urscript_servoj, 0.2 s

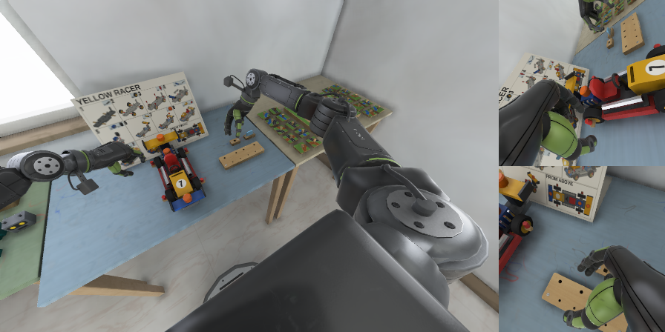R joints 75 41 -72 54 99 -75 17, 584 -267 125, -45 44 -78, 88 11 -45, 64, tips 15 7 125, 23 85 126, 6 86 125, -10 40 66, -22 39 60. L joints 88 41 -100 86 106 -29 -33, 589 100 141, 24 -13 -96, -42 88 -23, 24, tips 15 -20 124, 15 -74 125, 6 -44 74, -10 -40 65, -22 -39 60. Torso joints 366. Base. Camera 88 -40 588, 53 -33 -78, -53 -85 0
servoj([1.3082, 0.7224, -1.2550, 0.9469, 1.7299, -1.3142, 0.2951]) # right
rq_move(85) # right
set_thumb([0.015, 0.007, 0.125]) # right
set_index([0.023, 0.085, 0.126]) # right
set_middle([0.006, 0.086, 0.125]) # right
set_ring([-0.010, 0.040, 0.066]) # right
set_little([-0.022, 0.039, 0.060]) # right
servoj([1.5275, 0.7175, -1.7472, 1.4948, 1.8421, -0.5017, -0.5730]) # left
rq_move(190) # left
set_thumb([0.015, -0.020, 0.124]) # left
set_index([0.015, -0.074, 0.125]) # left
set_middle([0.006, -0.044, 0.074]) # left
set_ring([-0.010, -0.040, 0.065]) # left
set_little([-0.022, -0.039, 0.060]) # left
set_torso([0.366])
set_base([0.000, 0.000, 0.0000])

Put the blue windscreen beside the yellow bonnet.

servoj([1.3143, 0.7518, -1.2678, 0.9823, 1.6535, -1.2536, 0.2816]) # right
rq_move(113) # right
set_thumb([0.015, 0.016, 0.125]) # right
set_index([0.023, 0.082, 0.126]) # right
set_middle([0.006, 0.081, 0.125]) # right
set_ring([-0.011, 0.040, 0.066]) # right
set_little([-0.021, 0.039, 0.060]) # right
servoj([1.3857, 0.7825, -1.6137, 1.4346, 2.0041, -0.4758, -0.7089]) # left
rq_move(191) # left
set_thumb([0.015, -0.019, 0.124]) # left
set_ring([-0.010, -0.040, 0.066]) # left
set_little([-0.021, -0.039, 0.060]) # left
set_base([0.000, 0.000, -0.0002])
